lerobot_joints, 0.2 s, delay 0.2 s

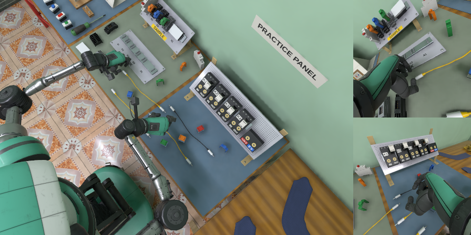R joints 79 9 -78 98 21 -104 137, 552 77 119, 45 35 -82, 62 -78 1, 11, tips 18 28 107, 18 66 107, 6 44 75, -10 40 66, -22 39 59. L joints 30 65 -20 96 53 -58 22, 567 418 23, 4 0 -100, -100 -8 -4, 11, tips 18 -29 106, 17 -66 108, 6 -43 74, -10 -40 66, -21 -39 59. Torso joints 217. Base. Camera 382 -212 1125, 19 23 -95, 77 -64 0
{"right_j1.pos": 79.2, "right_j2.pos": 8.9, "right_j3.pos": -78.1, "right_j4.pos": 97.6, "right_j5.pos": 20.9, "right_j6.pos": -104.1, "right_j7.pos": 136.6, "right_grip.pos": 12, "right_thumb_x.pos": 17.7, "right_thumb_y.pos": 28.2, "right_thumb_z.pos": 106.7, "right_index_x.pos": 17.7, "right_index_y.pos": 65.7, "right_index_z.pos": 107.2, "right_middle_x.pos": 6.1, "right_middle_y.pos": 43.6, "right_middle_z.pos": 74.6, "right_ring_x.pos": -10.0, "right_ring_y.pos": 39.8, "right_ring_z.pos": 65.8, "right_little_x.pos": -21.5, "right_little_y.pos": 39.2, "right_little_z.pos": 59.3, "left_j1.pos": 30.2, "left_j2.pos": 64.7, "left_j3.pos": -20.5, "left_j4.pos": 96.3, "left_j5.pos": 53.2, "left_j6.pos": -57.7, "left_j7.pos": 22.3, "left_grip.pos": 11, "left_thumb_x.pos": 17.6, "left_thumb_y.pos": -28.7, "left_thumb_z.pos": 106.4, "left_index_x.pos": 17.4, "left_index_y.pos": -65.8, "left_index_z.pos": 107.7, "left_middle_x.pos": 6.4, "left_middle_y.pos": -43.3, "left_middle_z.pos": 74.3, "left_ring_x.pos": -9.9, "left_ring_y.pos": -40.3, "left_ring_z.pos": 65.9, "left_little_x.pos": -21.2, "left_little_y.pos": -39.3, "left_little_z.pos": 59.3, "t1.pos": 217.5, "forward.pos": 0.0, "left.pos": 0.0, "turn_left.pos": 0.0}

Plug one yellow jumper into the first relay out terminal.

{"right_j1.pos": 79.2, "right_j2.pos": 8.9, "right_j3.pos": -78.1, "right_j4.pos": 97.6, "right_j5.pos": 20.9, "right_j6.pos": -104.1, "right_j7.pos": 136.6, "right_grip.pos": 13, "right_thumb_x.pos": 18.0, "right_thumb_y.pos": 28.3, "right_thumb_z.pos": 106.7, "right_index_x.pos": 17.6, "right_index_y.pos": 65.8, "right_index_z.pos": 107.2, "right_middle_x.pos": 6.0, "right_middle_y.pos": 43.6, "right_middle_z.pos": 74.7, "right_ring_x.pos": -10.0, "right_ring_y.pos": 39.7, "right_ring_z.pos": 65.8, "right_little_x.pos": -21.3, "right_little_y.pos": 39.2, "right_little_z.pos": 59.1, "left_j1.pos": 28.0, "left_j2.pos": 63.4, "left_j3.pos": -21.3, "left_j4.pos": 94.9, "left_j5.pos": 51.2, "left_j6.pos": -54.4, "left_j7.pos": 22.5, "left_grip.pos": 11, "left_thumb_x.pos": 17.9, "left_thumb_y.pos": -28.1, "left_thumb_z.pos": 106.0, "left_index_x.pos": 17.2, "left_index_y.pos": -65.9, "left_index_z.pos": 107.8, "left_middle_x.pos": 6.3, "left_middle_y.pos": -43.3, "left_middle_z.pos": 74.9, "left_ring_x.pos": -9.9, "left_ring_y.pos": -40.4, "left_ring_z.pos": 65.9, "left_little_x.pos": -20.9, "left_little_y.pos": -39.3, "left_little_z.pos": 59.4, "t1.pos": 217.5, "forward.pos": 0.1, "left.pos": 0.0, "turn_left.pos": 0.0}
